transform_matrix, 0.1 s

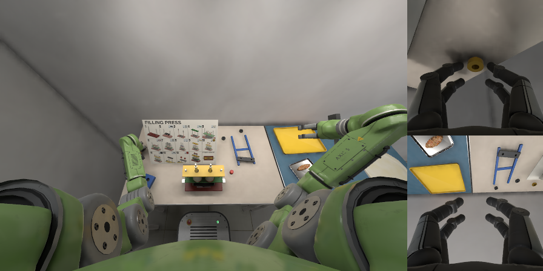R 442 -459 1201, 50 0 -87, 0 100 0, 41, tips 19 -28 147, 18 29 147, -18 28 147, -18 -29 147. L 533 445 866, 30 30 -91, -70 71 0, 42, tips 19 29 147, 18 -29 147, -18 -28 146, -18 29 146. Base. Camera 104 -1 1683, 56 0 -83, -1 -100 0
right matrix: -0.867 -0.004 0.498 0.442 -0.002 1.000 0.005 -0.459 -0.498 0.003 -0.867 1.201; gripper: 0.041; thumb: 0.019 -0.028 0.147; index: 0.018 0.029 0.147; middle: -0.018 0.028 0.147; ring: -0.018 -0.029 0.147
left matrix: -0.647 -0.702 0.297 0.533 -0.637 0.712 0.295 0.445 -0.419 0.002 -0.908 0.866; gripper: 0.042; thumb: 0.019 0.029 0.147; index: 0.018 -0.029 0.147; middle: -0.018 -0.028 0.146; ring: -0.018 0.029 0.146
base: 0.000 0.000 0.000

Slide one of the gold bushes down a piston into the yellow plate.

right matrix: -0.868 -0.004 0.497 0.442 -0.002 1.000 0.005 -0.459 -0.497 0.003 -0.868 1.201; gripper: 0.042; thumb: 0.019 -0.029 0.147; index: 0.018 0.029 0.146; middle: -0.018 0.029 0.146; ring: -0.018 -0.029 0.146
left matrix: -0.647 -0.702 0.297 0.533 -0.637 0.712 0.295 0.445 -0.418 0.001 -0.908 0.866; gripper: 0.036; thumb: 0.019 0.023 0.147; index: 0.018 -0.024 0.147; middle: -0.018 -0.023 0.146; ring: -0.018 0.024 0.146
